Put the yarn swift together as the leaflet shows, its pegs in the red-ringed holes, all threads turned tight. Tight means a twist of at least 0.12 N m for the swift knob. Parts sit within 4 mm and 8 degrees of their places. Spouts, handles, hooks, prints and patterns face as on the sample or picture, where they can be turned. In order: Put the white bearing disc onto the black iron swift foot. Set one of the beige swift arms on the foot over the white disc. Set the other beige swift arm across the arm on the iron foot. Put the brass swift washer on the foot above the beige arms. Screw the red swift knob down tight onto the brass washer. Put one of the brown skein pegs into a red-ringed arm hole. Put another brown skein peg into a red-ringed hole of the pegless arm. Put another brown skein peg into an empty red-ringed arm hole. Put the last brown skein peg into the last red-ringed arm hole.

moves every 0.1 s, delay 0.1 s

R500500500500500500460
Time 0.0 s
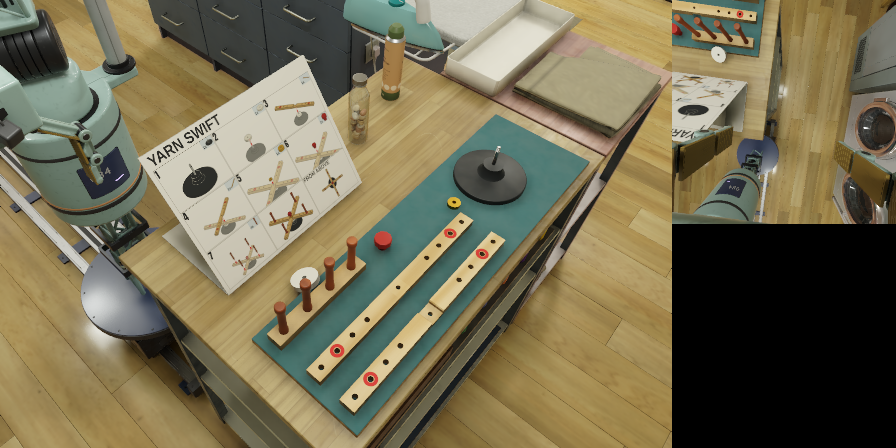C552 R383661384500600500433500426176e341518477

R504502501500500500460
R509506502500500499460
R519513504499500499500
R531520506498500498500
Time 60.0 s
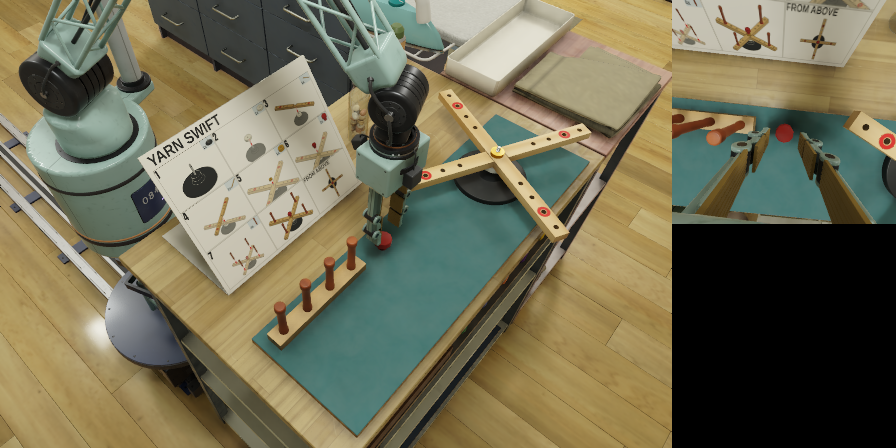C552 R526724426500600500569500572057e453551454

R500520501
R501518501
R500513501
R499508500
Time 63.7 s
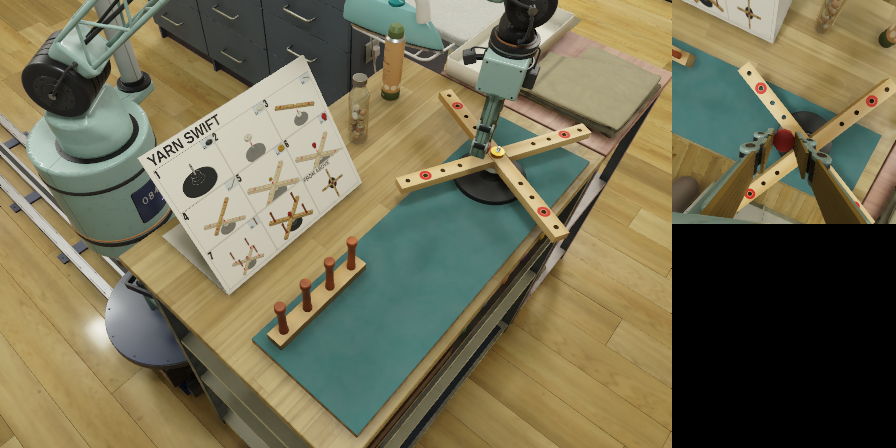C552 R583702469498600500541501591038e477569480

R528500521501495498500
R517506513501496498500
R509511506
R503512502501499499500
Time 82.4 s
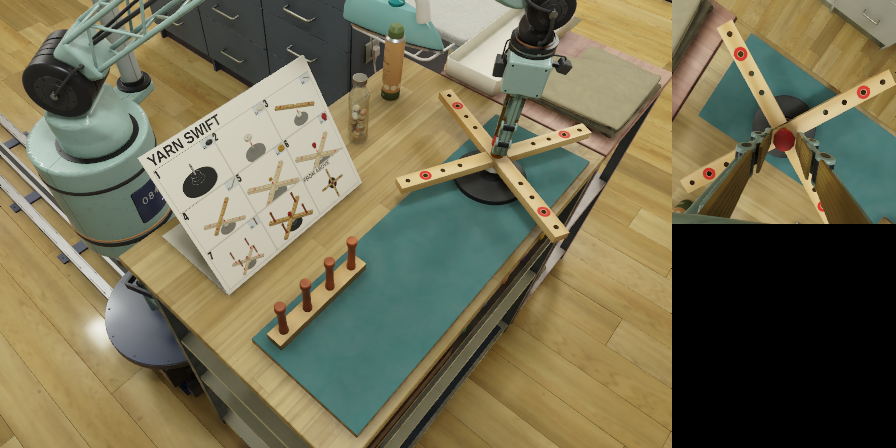C552 R596710479500600500482500402047e487581485

R500500500500461500500
R500500500500461500500
R500500500500460500500
R500500500500460500500
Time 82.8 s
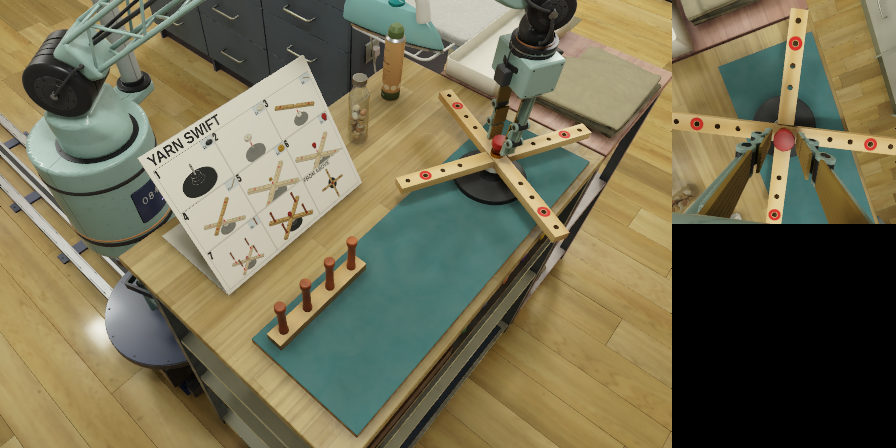C552 R596710479500600500541500409047e487581485

R500500500499460500500
R500500500499460500500
R500500500500460500500
R500500500500460500500
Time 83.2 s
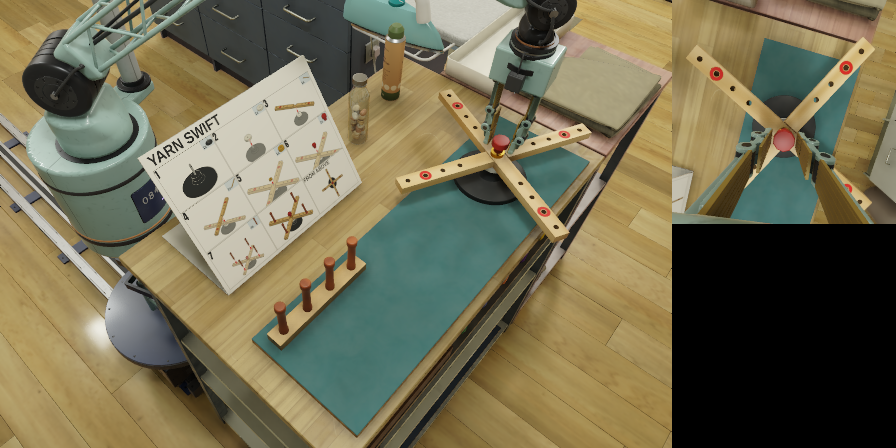C552 R596710479500600500587500450047e487581485

R500500500500460500500
R500500500500460500500
R500500500500461500500
R500500500500460500500
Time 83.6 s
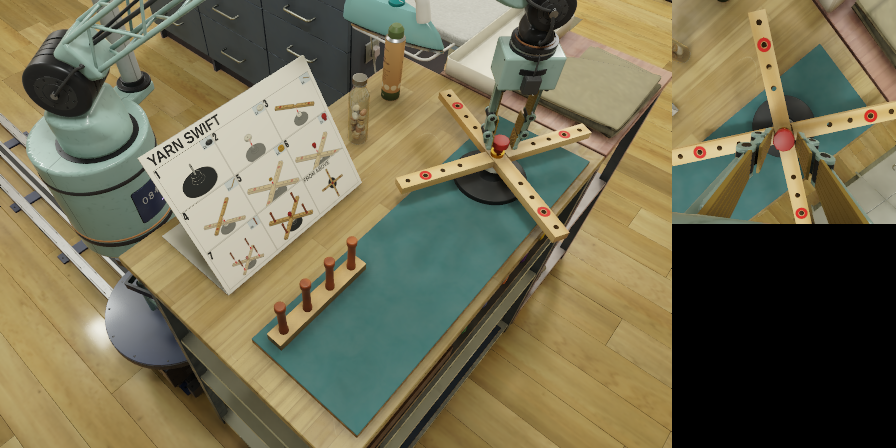C552 R596710479500600500600500509047e487581485

R500500500500460500500
R500500500500460500500
R500500500500460500500
R500500500500461500500
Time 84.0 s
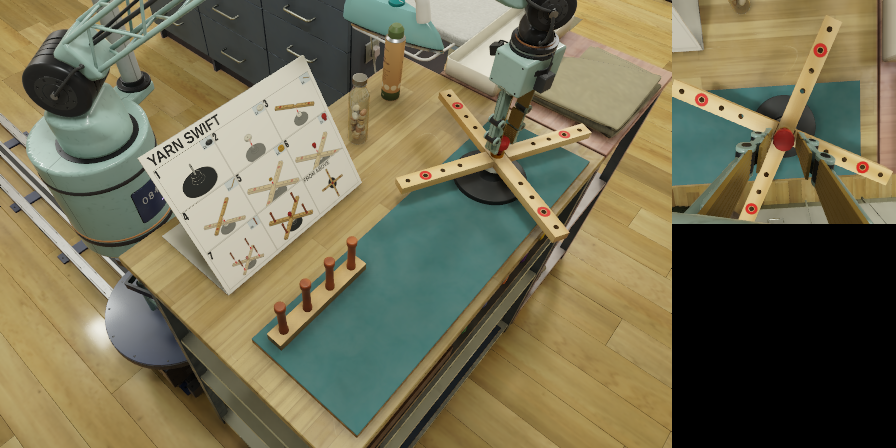C552 R596710479500600500576500565047e487581485

R500500500500461500500
R500500500500464500500
R500500500500479500500
R500500500500493500500
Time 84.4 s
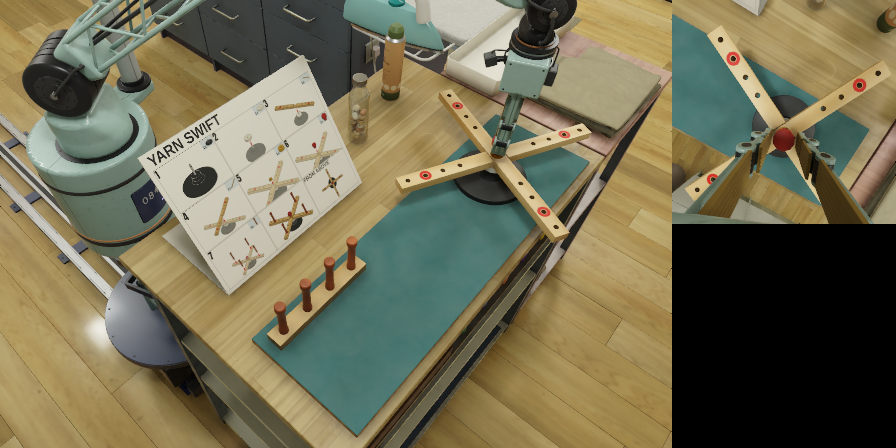C552 R596710479500600500531500595047e487581485

hold
R500500500500501500492
hold
hold
